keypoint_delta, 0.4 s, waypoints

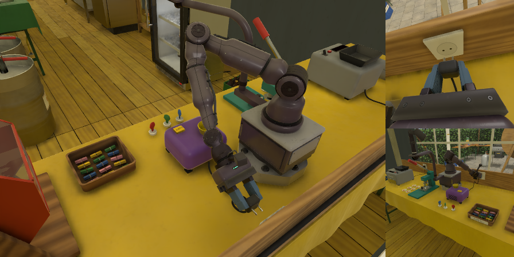R 159 578 428, 49 49 -72, -83 3 -55, 35. Camera 708, 2 63 78, 100 -3 0

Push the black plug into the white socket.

R499504498478488477537485515
